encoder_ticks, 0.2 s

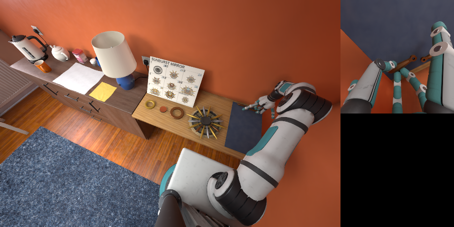R joints 17 63 62 0 55 -21, 718 -207 44, 0 0 -100, 100 6 0, 15, tips 0 -15 147, 104 -34 137, 9 12 146, -9 13 146, -104 -34 136. Torso joints 710. Base. Camera 6 212 830, 46 20 -87, 40 -91 0
2247,2761,2751,2049,2678,1808,15,0,-15,147,104,-34,137,9,12,146,-9,13,146,-104,-34,136,710,0,0,2048

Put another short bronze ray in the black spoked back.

2217,2687,2862,2049,2642,1747,0,0,-12,145,102,-33,138,7,10,145,-7,10,145,-102,-33,137,710,0,0,2048
